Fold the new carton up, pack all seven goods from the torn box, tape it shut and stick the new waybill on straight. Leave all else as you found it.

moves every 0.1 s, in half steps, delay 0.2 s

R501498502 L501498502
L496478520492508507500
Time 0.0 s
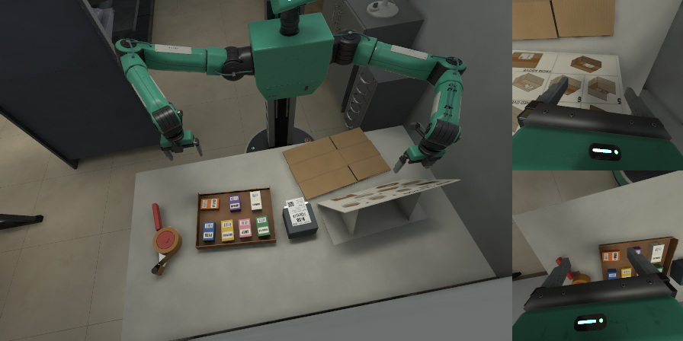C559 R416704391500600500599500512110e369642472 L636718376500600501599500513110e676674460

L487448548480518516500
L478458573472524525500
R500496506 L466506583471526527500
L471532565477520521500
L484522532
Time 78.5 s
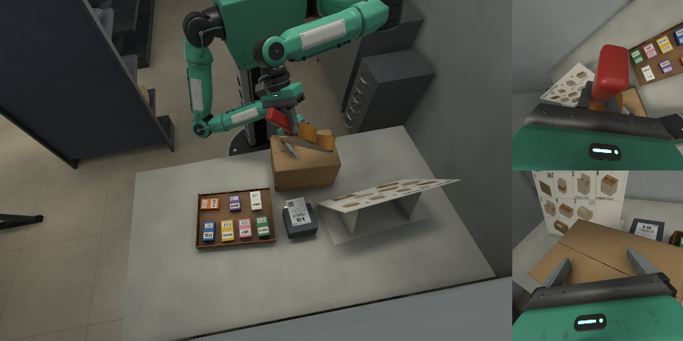C559 R538713402555553436424500435110e424722449 L513641366522583449420545539022e583598438

L417538572468464547500e478534483
L441562576468464547500e489550483
L461574574471468544500e491556484
L483550549483480528500e497538490
Le499514496
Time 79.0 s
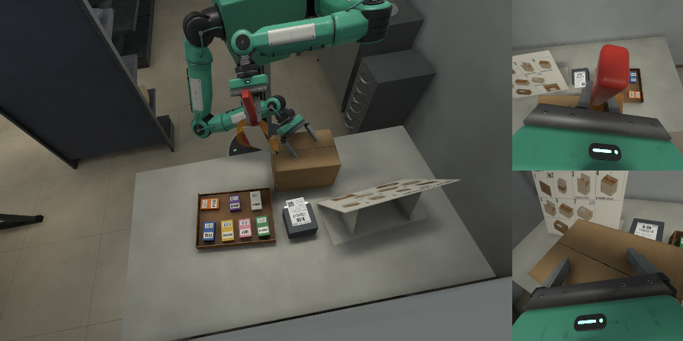C559 R538713402555553436424500435110e424722449 L488648383508571430401512501022e576605434

hold
hold
L501496504501500502500
hold
L505516509
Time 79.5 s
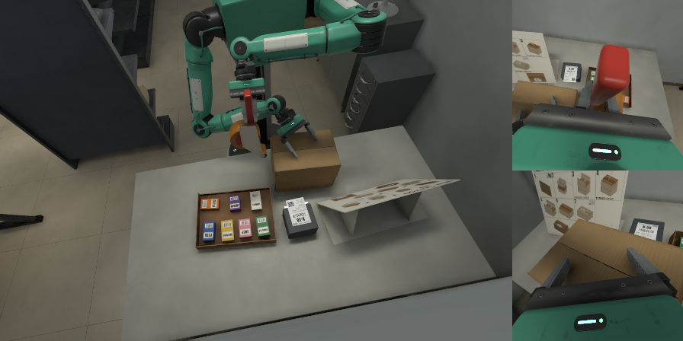C559 R538713402555553435424500435110e424722449 L486655389506567426400500492022e575610433

L510550520
L514574525499500498500
L516578520
L516574512e510534497
L515572508
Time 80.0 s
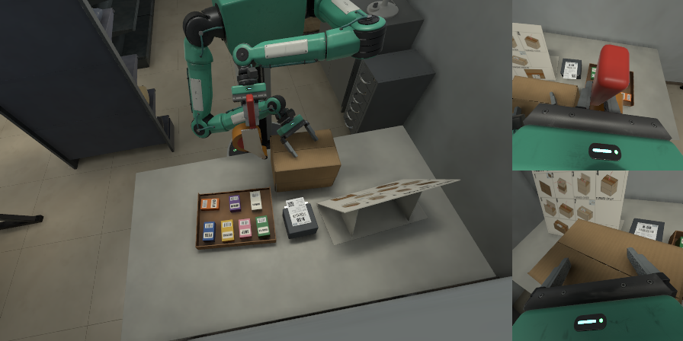C559 R538713402555553436424500435110e424722449 L487664392506567426400499492022e576615432

L518554505
L525528505
L528508504
L531502505
L528502504
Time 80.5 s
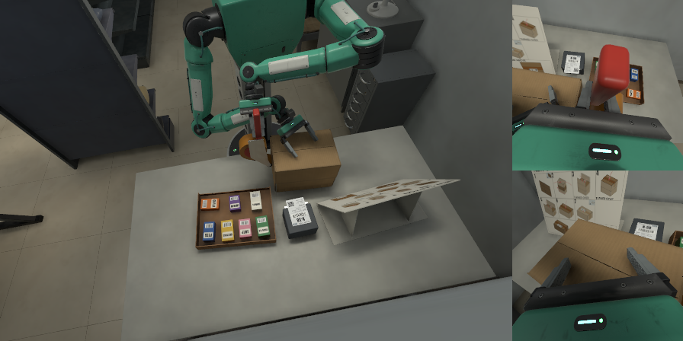C559 R538713402555553435424500435110e424722449 L492680394506567426400500491022e578623432

hold
hold
L509498502
hold
hold
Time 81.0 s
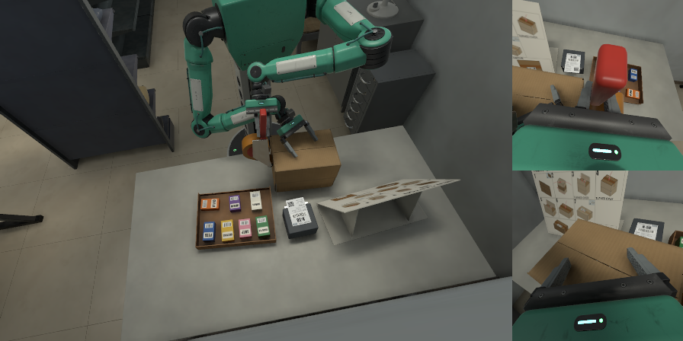C559 R538713402555553435424500435110e424722449 L495681394503567425400495492022e584624433

L504496501
L500494500
L499484502
L503474503
L505466503
L507464502
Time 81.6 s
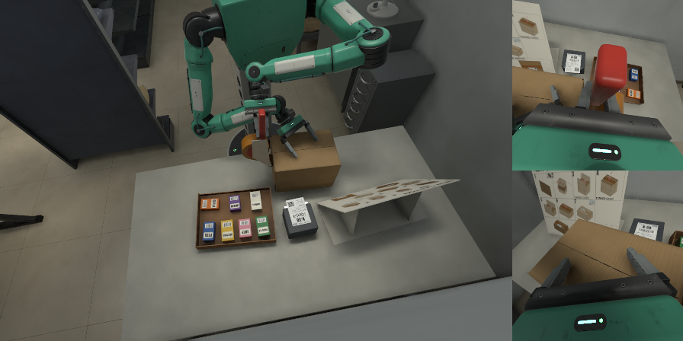C559 R538713402555553435424500435110e424722449 L494680394504567426400497492022e582623433

L507464502
L507468502e499472502
L502466501e494470502
L498466501
L501464502501500496500
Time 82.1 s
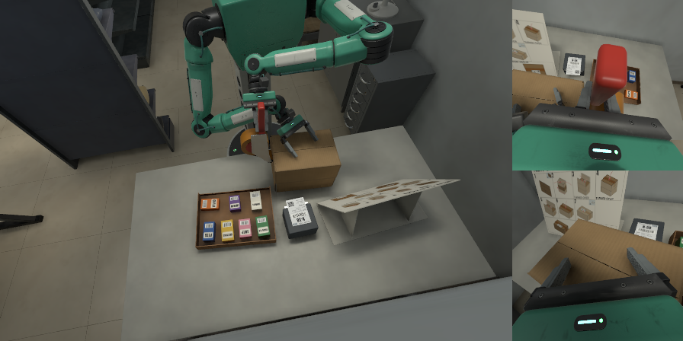C559 R538713402555553435424500435110e424722449 L494673394504567426400497492022e583619433

L505464503500500500500
L513470502
L522482504
L528494504499500502500
L530504504499500504500
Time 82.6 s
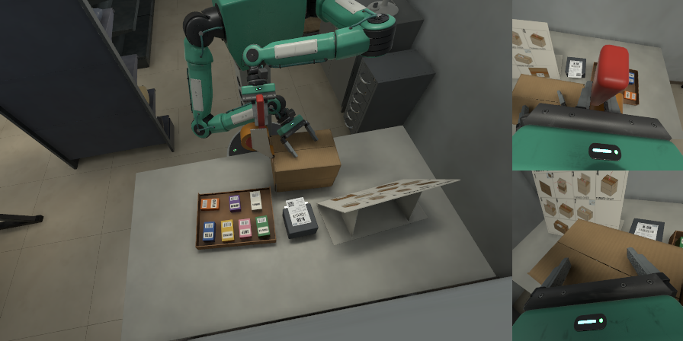C559 R538713402555553436424500435110e424722449 L495664394505567426400498492022e584614434

L524514503499500504500
L515516502
hold
L501508504
hold
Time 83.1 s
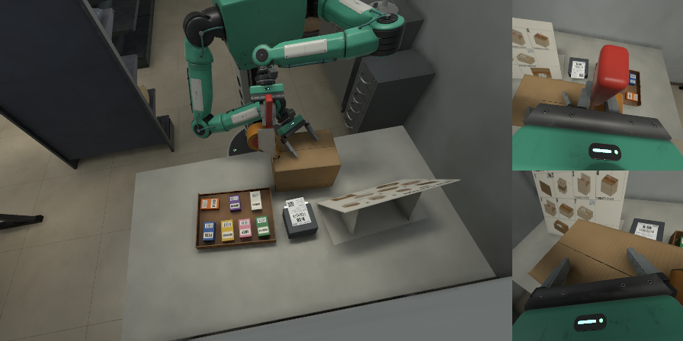C559 R539713402555553436424500435110e424722449 L501666394504567425400496492022e590616436

hold
hold
R498498499503508503500 L502506501
R496486501503516503500
R497476509502524501500
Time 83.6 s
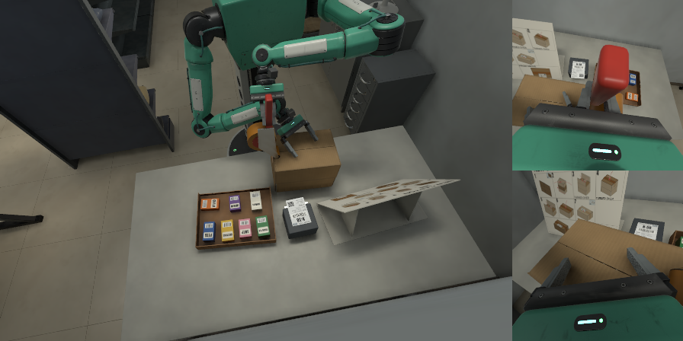C559 R538713402555553435424500435110e424722449 L501666395504566425400496492022e590616436

R492476523500530500500e555516538
R489482534500534500500
R490490543500536500500
R491496548500536500500 L501506502
R492506550500534500500
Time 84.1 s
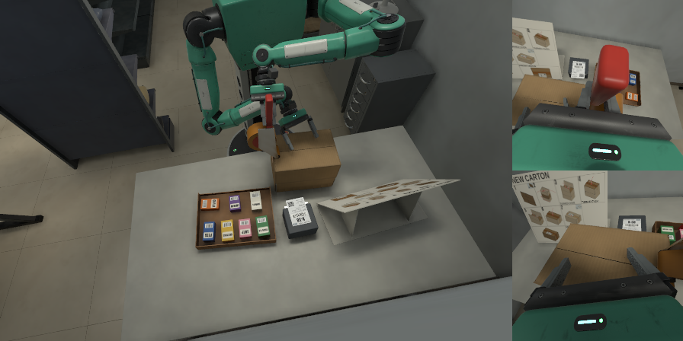C559 R536709406537554425410500456110e435726456 L501666395503566425400496492022e590616436

R491514548500530500500
R494522543500524500500
R496532530501516502500 L507506502501500502500
R497536518500510500500 L515506502501500504500
R498526509 L524504503499500504500
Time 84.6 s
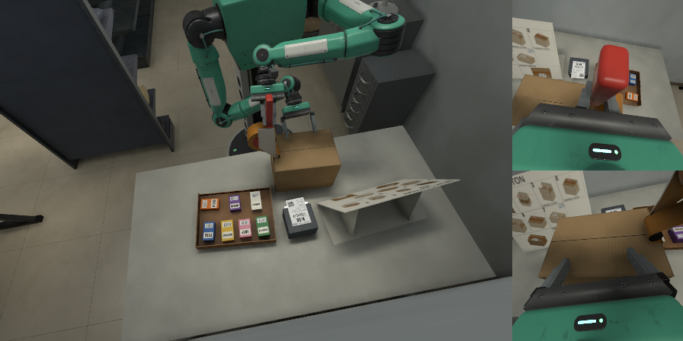C559 R534712418516554418402500480110e445729469 L501666395503566425400496492022e590616436

L534506502500500506500e541504517
L549506502500500508500
L563506502501500512500
L581506505499500517500
L598508507498500521500e616532576
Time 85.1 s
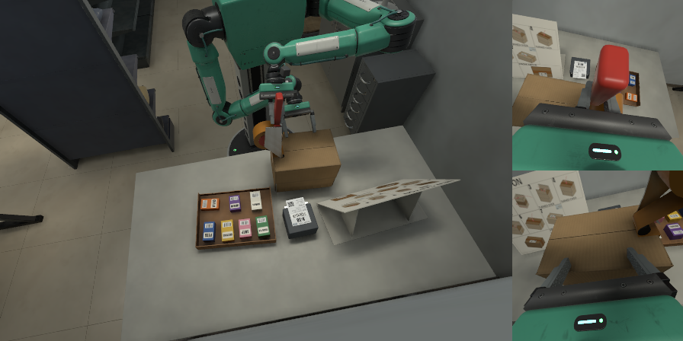C559 R534713420514552416401500483110e445729471 L509665396499566425401490492022e600617440

R500526500 L607510508498500521500e619530592
L611512507500500521500e615530606
L611514507500500521500e605532617
Re496500507 L611516507499500519500e597532624
L609518508499500517500e581530624
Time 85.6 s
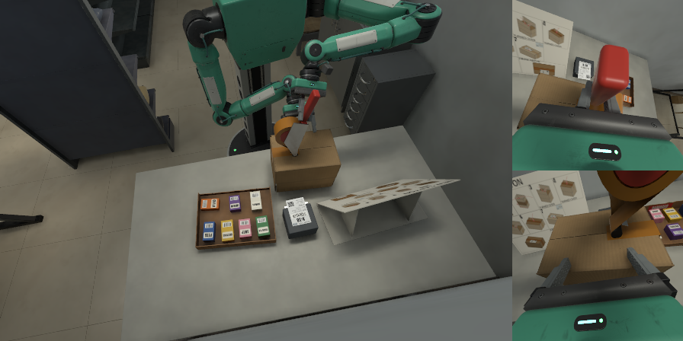C559 R534713420514551415401500483110e445729471 L531665397486563424405470493022e628624461

L604518507500500515500e564520619
L596520507500500513500e549512611
L595520505500498513500
L593522504501498510500
L589522505501500510500
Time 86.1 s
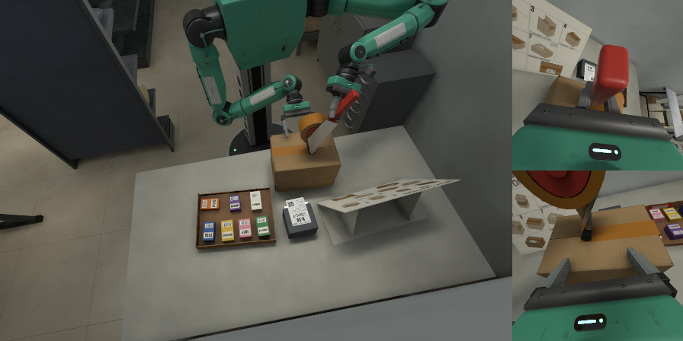C559 R534713420514551415401500483110e445729472 L560668400472557423414449494022e649631494

L581522505500500508500
L575520505500500506500e510492564
L570520502500500506500
L563520502499500504500
L561522503501498504500
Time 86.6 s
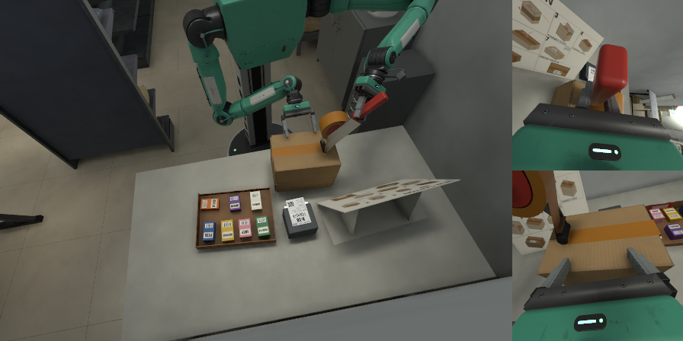C559 R534713420514551415401500483110e445729472 L581671402463551422423436494022e654632517

L559522503502500506500
L559526503500500508500
L559528503500500508500
L557534504500500508500
L551540504501500510500
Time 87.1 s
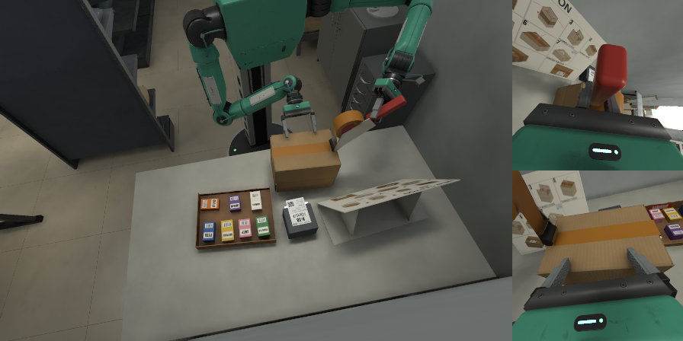C559 R534713420514551415401500483110e445729472 L596676403457544421433426495022e655632528

L534544502501500510500
L512538499498500515500
L499526496497500520500
L494526500499500517500
L490526501499500517500
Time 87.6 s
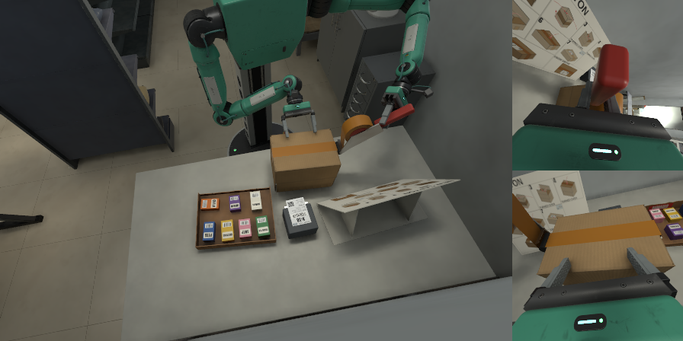C559 R535713420514551415401500483110e445729472 L606685403452539421442419495022e655639533

L489528499499500517500
L487528498
L484524496500502513500
L484522496
L485518498
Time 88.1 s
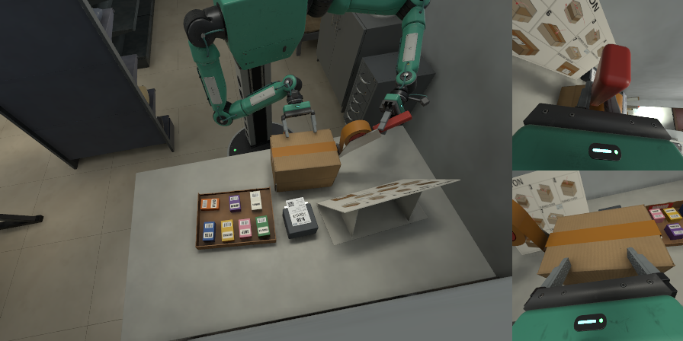C559 R535713420514551415401500483110e445729472 L607694404451536421446416496022e654646533

L485508498
L485500498
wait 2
L487492498
L489488497
L489478497
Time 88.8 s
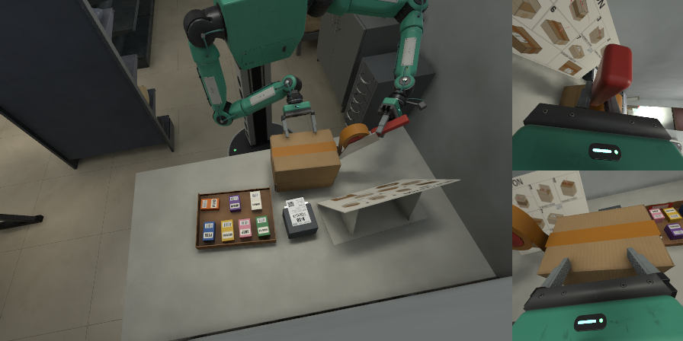C559 R534713420514551415401500483110e445729472 L607698404450535421447415496023e653649533

L489470499
L487464500
L487462500
L487462498
L487466498
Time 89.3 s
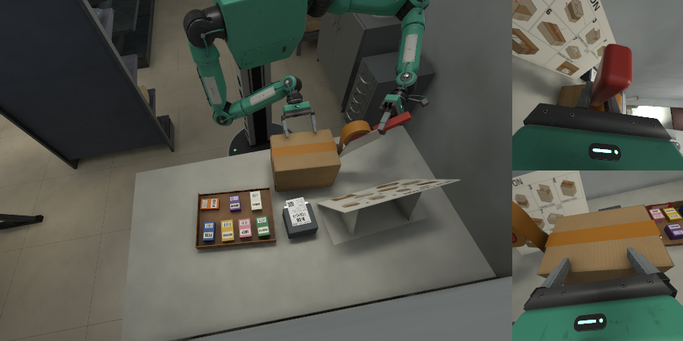C559 R534713420514551415401500483110e445729472 L607694404450535421447415496023e654647533

L491472498
L499480498
L516484499500500506500
R498522499 L534484502501500502500
R497502505 L543478504499500498500
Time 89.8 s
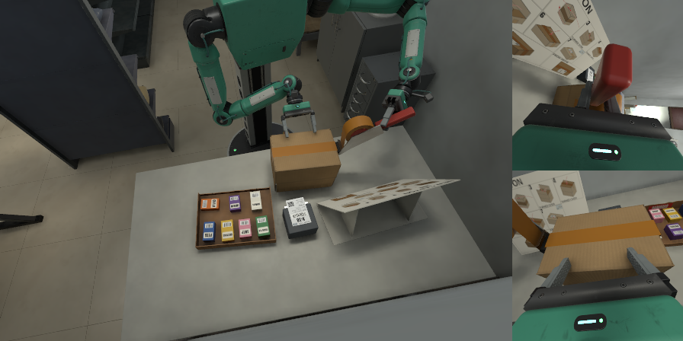C559 R534713420514551415401500483110e445729472 L607687404449534421448415496023e654644534

R497478511 L540468503501500496500
R496454516e531498514 L528448502500498494500
R495442518502500499500e540498538 L520430503501496496500
R494460516e530498537 L522436496503484516500
L533454484504470541500
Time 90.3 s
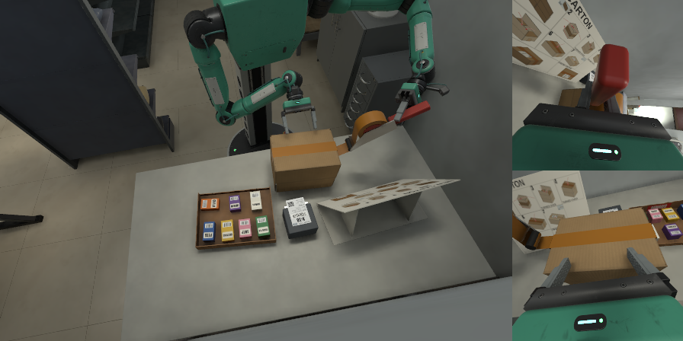C559 R534707422514554417401500483110e448729473 L618679404451537421444417495022e654641538

L543468477505462553500
L547474476506462555500
L547478482507464552500
L548482486507464552500
L547486490507464552500
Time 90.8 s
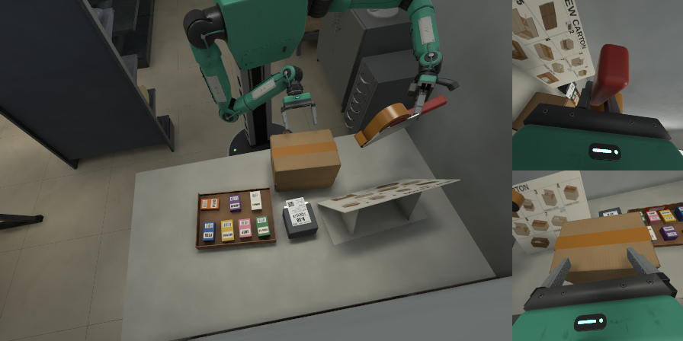C559 R534704423514555417401500483110e452729478 L628670399463525410482404480022e654639540

L548492492507464552500
L546500493507464552500
L544504495505462553500
L541512498505462553500
L538518503505462551500
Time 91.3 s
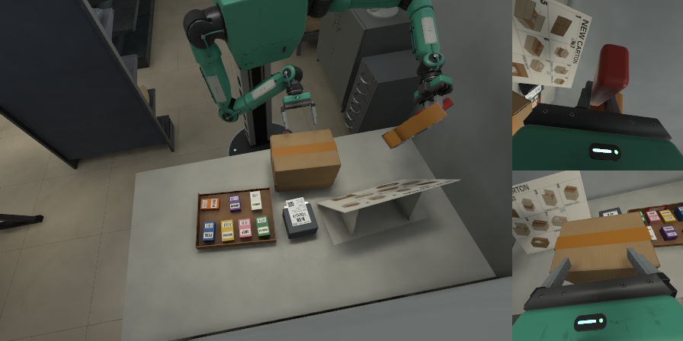C559 R534704423514554417401500483110e451729478 L642669397486519403535409477022e654639541

L537524506505462551500
L532532509506462548500
L529538512506460548500
L522544517503460547500
L516552520503458547500
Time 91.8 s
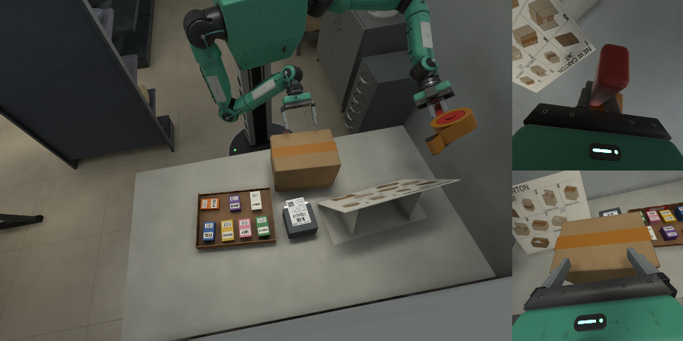C559 R534704423514554417401500483110e451729478 L652677398512525404577437494022e654643541

L509560524503458545500
L502566529504456543500
L496572535504454541500
L487576539503452539500
L480582546505450538500
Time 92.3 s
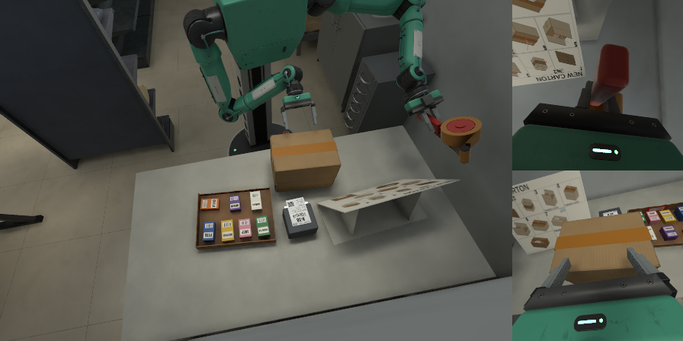C559 R534704423514554417401500483110e451729478 L656693404536540416592473527022e653649540

L469586549506450534500e491542476
L461588553505448532500e488546472
L451590560506448527500e483556472
L442592565507446525500e479562471
L435588569508446521500e474568468
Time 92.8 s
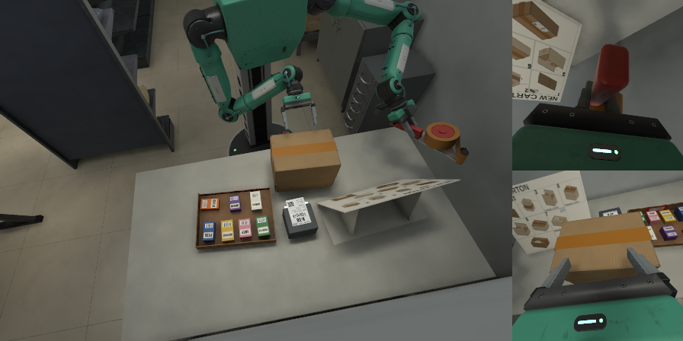C559 R534704423514554417401500483110e451729478 L650716417555560441573500568022e651660534

L430584573510446518500e468572468
L424578575512448513500e464574469
L425574570511452507500e460572470
L449578546507470502500e465558479
L478580519
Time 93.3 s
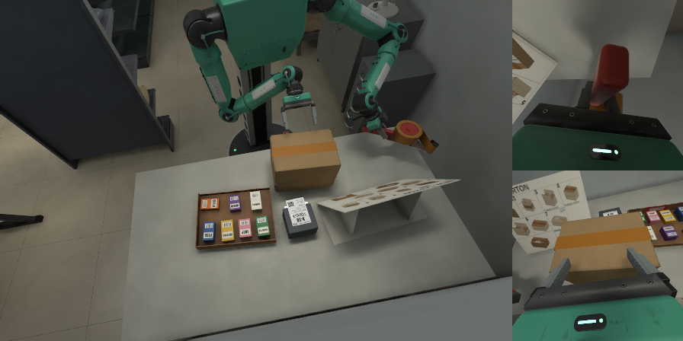C559 R534704423514554417401500483110e452729478 L633739435563574478530503595022e644677527

L497568503
L498554499
L496542499
L496534501501500496538
L498518501
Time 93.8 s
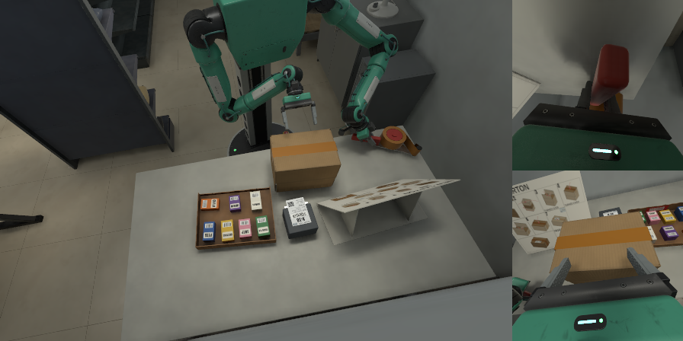C559 R534704423514554417401500483110e452729478 L629758439564576485522501598022e637688525

hold
hold
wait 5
R496498499
L496498501
hold
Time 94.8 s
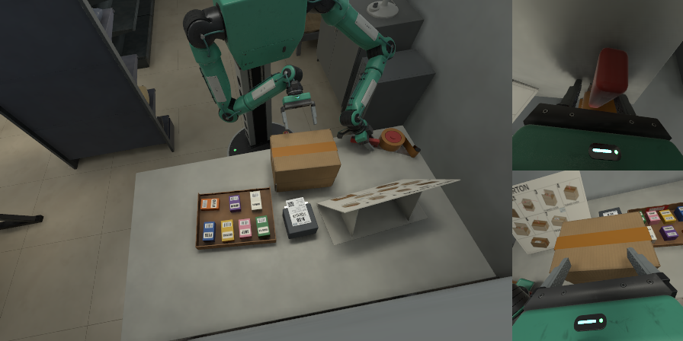C559 R534704423514554417401500483110e452729478 L629762439565575485522500598060e635691524

R498500501
hold
R507472496487496498500 L498478501
R523422485462486490500 L496444501e517476501
R533388478444480485490 L496418501e523466501
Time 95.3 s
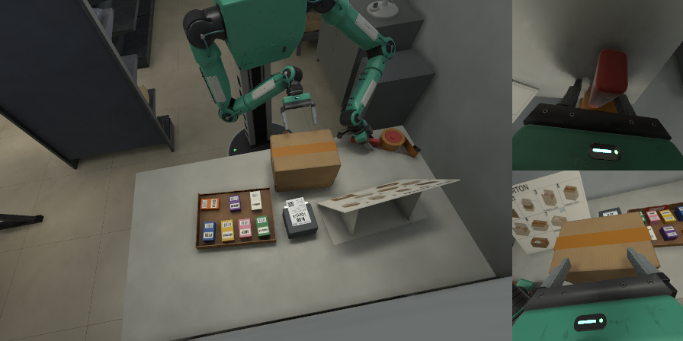C559 R534704423514554417401500483110e451729477 L628762439565575485522500598060e635691524

R531382472437478485500 L494410502e523468501
R528388469435480486500 L488422493494512502500e522468512
R523394464435480484500 L476440476481534506500e526460530
R519404453433480486500 L468450462473552508540e530450543
R515414437434480488500 L463450459471558507500e529446548
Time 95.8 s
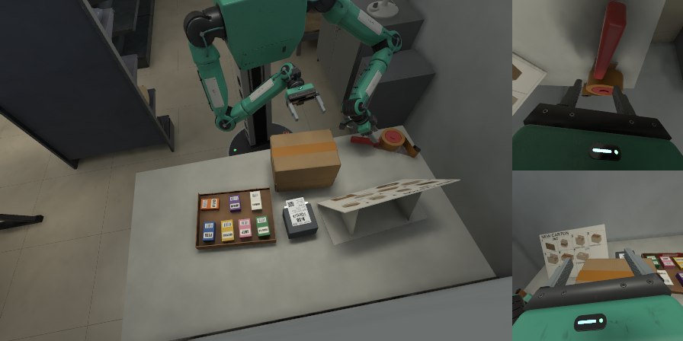C559 R542680417531510406405499469100e448726459 L627744439564575482525502597060e640683525

R509428416439478491500 L461446459470560503500e526444546
R500446396446476495500 L461446461471560500500
R490464382458478500500 L460446464473562500500
R480478377471480502500 L459444466472562498500
R472490377485480505500e429430436 L459446468474562495500
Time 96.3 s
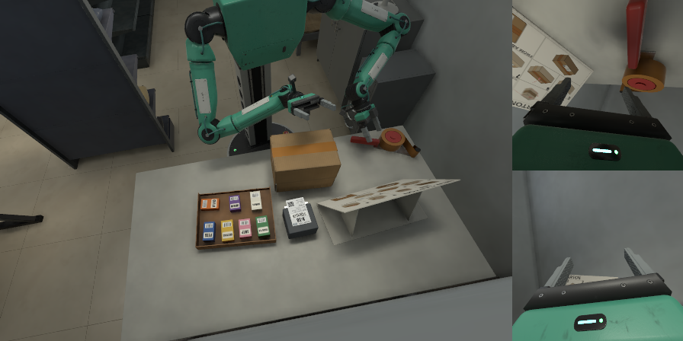C559 R546660398547458422412486455100e433713430 L619731428540567437567525570100e647670536

R464496377493482506500e434432446 L460450470475562493500
R455502378502484506500e438438458 L460454472475562493500
R450506379510486505500e443444469 L459458475475564493500
R441510384518488505500 L460464476477562492500
R431514387526490503500 L460470476476562490500
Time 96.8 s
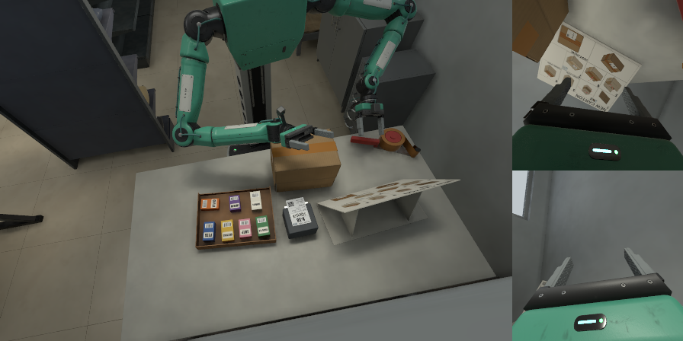C559 R539657365560450438421476443100e414695414 L609717419500548413593532518100e650658544

R424520391532490501500 L458478479478564490500
R418524393539490497500 L459486481479564492500
R412530401544490495500 L461496480479562492500
R408536406550490492500e450462500 L459508483481564493500
R408544421557492487500e451460502 L460518485481564493500
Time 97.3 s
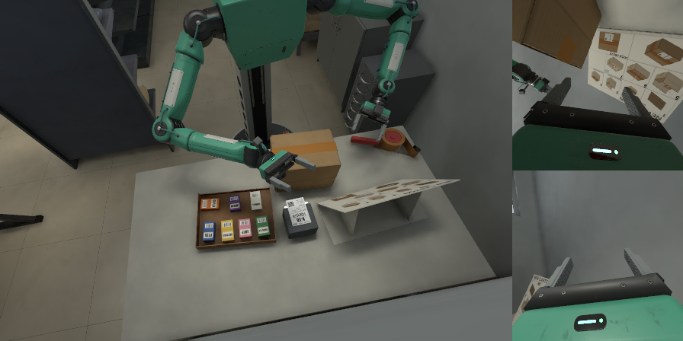C559 R522662335567466434428491431100e400684411 L598711413454533418589522459100e651657540

R414552442562492484500e453460503 L461530487484564494500
R425558464563492481500e454458505 L463544488484564496500
R433562478565494481500e457454502 L464558490487564498500
R443564492565494479500e463454501 L464578490487564500500
R452568506565494479500e467456501 L466594489489564499500
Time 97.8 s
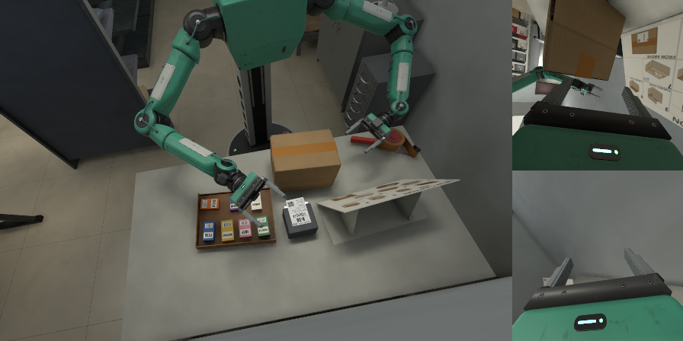C559 R500674317571493430436536432100e387674413 L589717409416525451552507415100e647669521

R460570518565494479500e471456500 L472580491492552500500
R467568531564496477500 L485538498498526501500
R476568547564496477500
R486566558565496479500
R492568563565494479500
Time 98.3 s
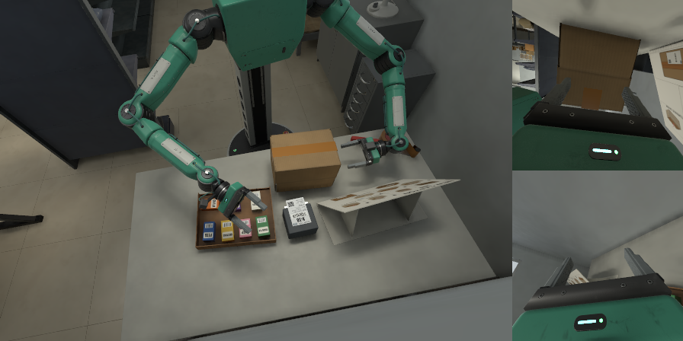C559 R488693318576518437451580464100e378664414 L582736406403522492508500400100e633682494

R492570565565494479500
R496570572567496478500 L499500498
R500562585567496480500
R506558596565496481500
R508554598565496481500
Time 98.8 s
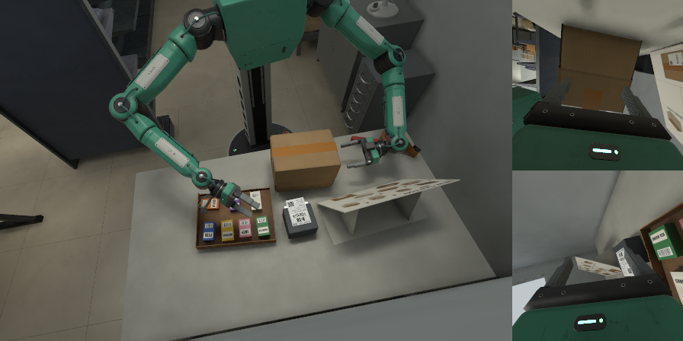C559 R485711334583534456470594515100e373657415 L582736406403522492508500400100e633682494

R508552598565496481500
R507548600565496481500
R508542604566498483500
R507532608566498485500
R508526612566498485500
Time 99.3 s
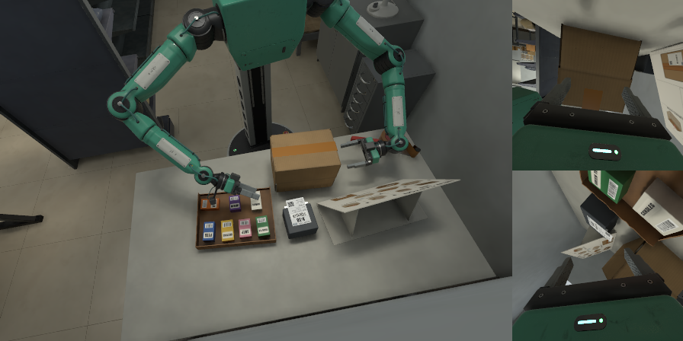C559 R487725359591537480485573567100e371656416 L582736406403522492508500400100e633682494

R508526612566498485500
R509526614568498484500
R508524612566498485500
R505518586550500487500
R502506543525500493500
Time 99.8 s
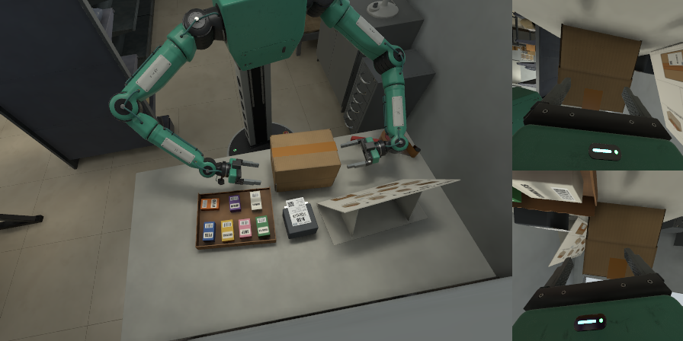C559 R488733384595531499491529595100e370659418 L582736406403522492508500400100e633682494

hold
R501498502500498500500
hold
hold
hold
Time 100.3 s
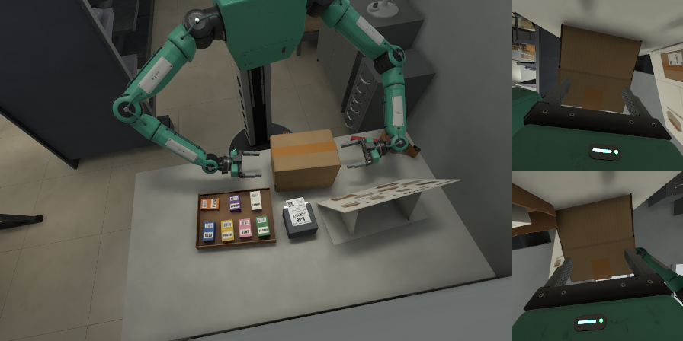C559 R489736399597523508492500600100e370662420 L582736406403522492508500400100e633682494

hold
R502500501 L501498504
hold
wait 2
R525498507 L475498505
R547498511500498500500 L450498508498498501500
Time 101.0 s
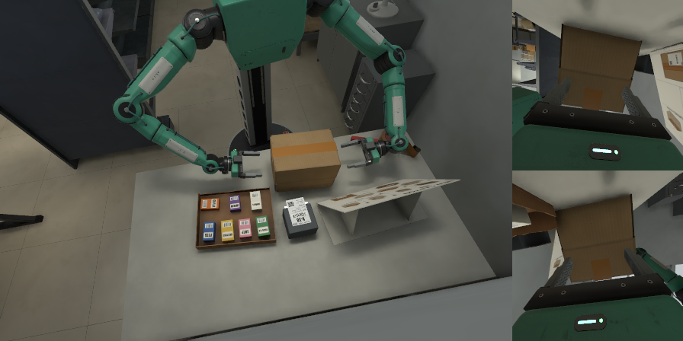C559 R490736399597523508492500600100e371662419 L582736406403522492508500400100e633682494

R556498513 L444498508
R546498507 L454498505500498500500
R535498506 L463498503
R525498505 L471498500
R513498502 L485498500
